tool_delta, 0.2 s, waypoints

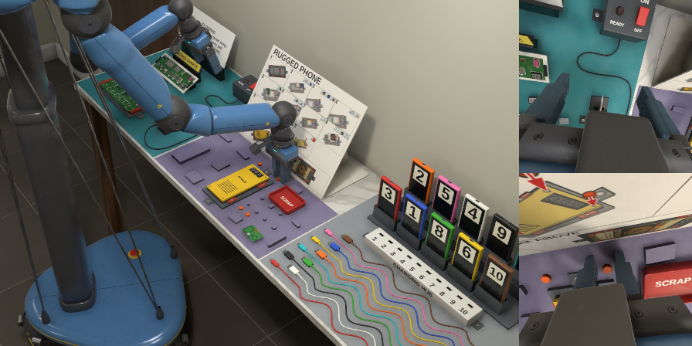R 64 1422 1672, 0 100 0, 61 0 -80, 27. L -167 1268 2048, 32 94 12, 60 -11 -79, 94. Base. Camera 2235, 0 65 76, 100 0 0

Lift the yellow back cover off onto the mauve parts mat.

R500500490500500502500 L500500500 B500500500
